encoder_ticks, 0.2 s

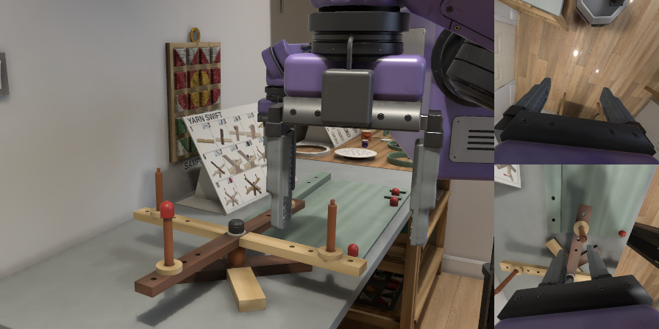R joints 76 86 98 137 -61 -105 -2, 354 -293 226, 1 0 -100, -100 8 -1, 39. L joints 115 120 92 127 25 158 -163, 260 500 354, 0 0 -100, -98 21 0, 94. Torso joints 826. Base. Camera 295 887 490, 11 -96 -24, -99 -11 0
2917,3028,3167,3605,1348,854,2028,39,3360,3417,3093,3497,2336,3849,190,94,826,0,0,2048

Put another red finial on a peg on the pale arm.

2906,3231,3117,3627,1300,947,1834,39,3360,3416,3093,3497,2336,3848,190,94,826,0,0,2048
